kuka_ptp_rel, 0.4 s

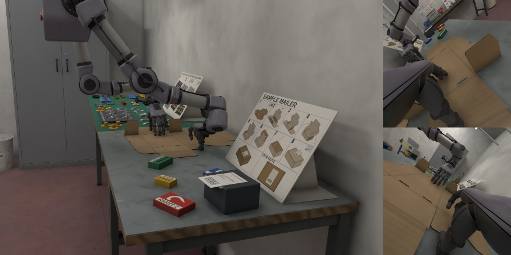R joints 30 8 47 66 -89 -104, 498 -159 16, -1 39 -92, -2 92 39, 35, tips 15 11 112, 24 80 112, 5 44 75, -11 40 66, -27 38 60. L joints 3 -6 93 33 -94 -86, 387 123 15, 0 -3 -100, -1 100 -3, 96, tips 15 13 122, 26 -106 124, 5 -107 125, -16 -107 122, -39 -101 104. Torso joints 581. Base. Camera -48 -1474 420, 36 91 -23, 93 -36 3

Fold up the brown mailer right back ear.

R: PTP_REL {A1 -2.96, A2 0.42, A3 8.54, A4 5.44, A5 -2.76, A6 5.38}
R: GRIP(21.4)
R: SET_thumb({thumb_x 0.3, thumb_y 2.3, thumb_z -0.6})
L: PTP_REL {A1 -0.12, A2 0.15, A3 0.09, A4 0.10, A5 -0.01, A6 0.00}
L: GRIP(87.8)
L: SET_thumb({thumb_x -0.3, thumb_y -1.1, thumb_z 0.1})
